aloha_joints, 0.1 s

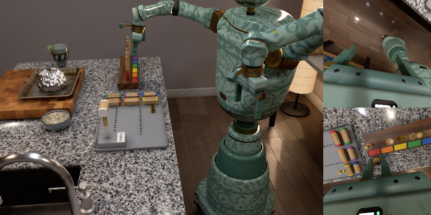R joints 106 70 -95 107 120 -106 85, 469 -390 196, 19 -5 -98, -27 -96 0, 20. L joints 18 135 -13 127 152 -81 41, 297 402 273, 0 0 -100, 0 -100 0, 110. Torso joints 386. Base. Camera 870 1189 837, -28 -81 -52, -94 34 -2
[0.314, 2.357, -0.235, 2.215, 2.661, -1.419, 0.724, 1.00, 1.846, 1.230, -1.650, 1.863, 2.087, -1.843, 1.489, 0.18, 0.386, 0.000, 0.000, 0.000]

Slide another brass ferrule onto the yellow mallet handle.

[0.313, 2.358, -0.235, 2.215, 2.661, -1.419, 0.724, 1.00, 1.866, 1.294, -1.618, 1.769, 2.129, -1.903, 1.359, 0.00, 0.386, 0.000, 0.000, 0.000]
